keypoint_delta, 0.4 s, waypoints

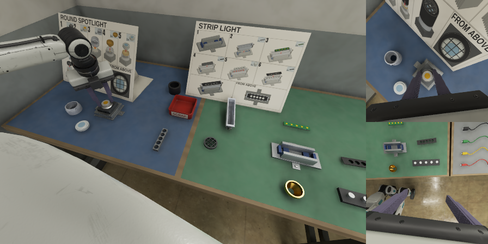R 503 240 -25, 0 100 0, 88 0 -47, 128. L -318 440 483, -13 97 20, 85 0 53, 38. Base. Head 28 50. Camera 496, 0 77 64, 100 0 0

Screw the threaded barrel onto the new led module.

R500500500 L499496500515500508487500490 B500500500
